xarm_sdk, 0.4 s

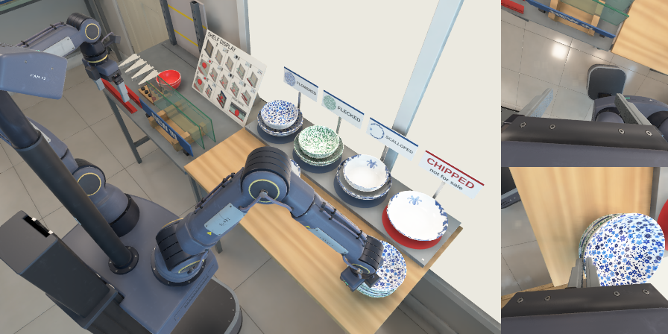R 298 -614 112, 17 -6 -98, 92 -34 18, 5. L 330 307 383, 0 0 -100, 0 -100 0, 110. Base. Camera -150 -604 1084, 50 38 -78, 56 -83 -5
right.set_servo_cartesian([298.0, -614.4, 111.5, 169.4, 0.1, 70.0])
right.set_gripper_position(39)
left.set_servo_cartesian([329.6, 307.1, 383.0, 180.0, 0.1, 0.0])
left.set_gripper_position(850)
base.move(0.0, 0.0, 0.0)

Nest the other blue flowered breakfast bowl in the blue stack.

right.set_servo_cartesian([297.4, -614.3, 124.7, 167.7, -0.2, 69.6])
right.set_gripper_position(4)
left.set_servo_cartesian([329.5, 306.7, 383.1, 180.0, 0.1, 0.0])
